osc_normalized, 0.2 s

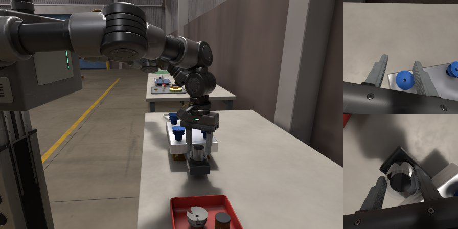R 624 -85 105, 0 0 -100, -92 40 0, 53. L 635 223 227, 74 -13 -66, -18 -98 0, 46. Camera 603 -762 421, -9 95 -29, 100 9 -1

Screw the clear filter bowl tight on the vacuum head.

[0.000, -0.001, 0.000, 0.003, -0.010, -0.409, 0.21, 0.000, 0.000, 0.000, 0.000, 0.000, 0.000, 0.17]
